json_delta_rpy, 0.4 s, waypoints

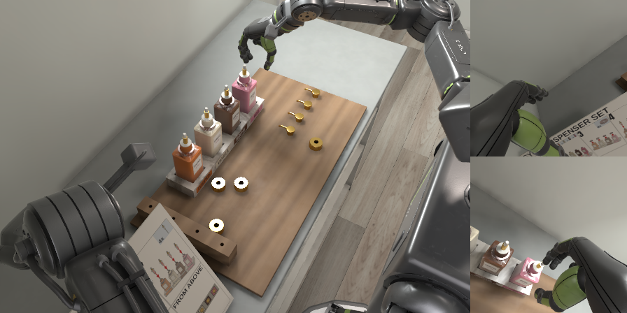R 554 -321 219, 0 0 -100, 100 -10 0, 41, tips 15 19 124, 24 75 125, 6 75 126, -10 40 66, -22 39 59. L 467 355 411, 0 0 -100, -100 0 0, 96, tips 15 12 123, 21 -106 124, 4 -106 125, -13 -107 122, -28 -104 102. Base. Camera 158 455 920, 32 -54 -78, -86 -51 -1

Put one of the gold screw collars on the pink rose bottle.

{"right": {"position": {"x": -114.8, "y": 5.9, "z": -95.5}, "rotation": {"roll": 0.0, "pitch": 0.0, "yaw": 2.3}, "grip": 0.53, "thumb": {"thumb_x": 0.0, "thumb_y": -5.2, "thumb_z": -0.1}, "index": {"index_x": 0.0, "index_y": 4.5, "index_z": -0.1}, "middle": {"middle_x": 0.0, "middle_y": 4.6, "middle_z": -0.1}, "ring": {"ring_x": 0.0, "ring_y": -0.1, "ring_z": -0.1}, "little": {"little_x": 0.2, "little_y": -0.1, "little_z": 0.0}}, "left": {"position": {"x": 0.0, "y": -1.0, "z": 0.3}, "thumb": {"thumb_x": 0.0, "thumb_y": -0.1, "thumb_z": 0.0}}, "base": {"forward": 0.0, "left": 0.1, "turn_left": 0.0}}
